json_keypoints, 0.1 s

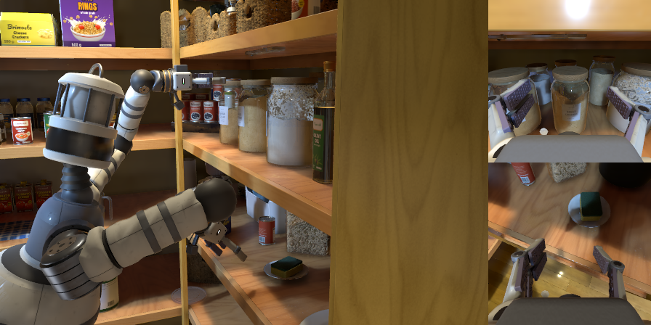R 447 67 891, 62 25 -74, 37 -93 0, 82. L 481 251 1372, 100 -1 0, -1 -100 0, 120. Camera 38 -1094 1386, 36 92 -19, 93 -36 -1
{"right": {"points": [372.7, 37.1, 980.7, 427.9, 114.4, 891.2, 466.1, 19.4, 891.4]}, "left": {"points": [360.6, 252.6, 1371.4, 479.8, 181.4, 1371.8, 481.5, 320.9, 1371.3]}}

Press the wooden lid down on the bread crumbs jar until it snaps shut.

{"done": true}
